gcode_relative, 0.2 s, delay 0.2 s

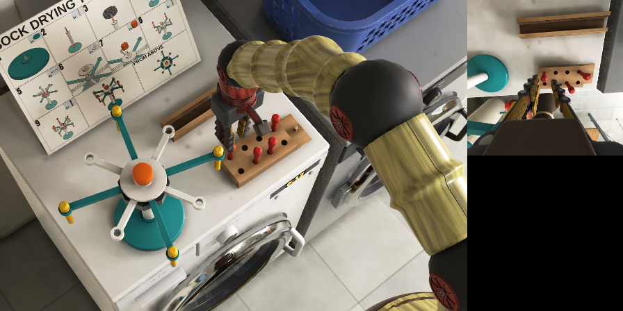R 606 -212 143, -1 0 -100, -26 -97 0, 28. Base. Camera 253 344 1496, 22 -35 -91, -78 -62 5

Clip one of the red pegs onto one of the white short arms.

G91 G1 X-0.3 Y-0.5 Z-0.5
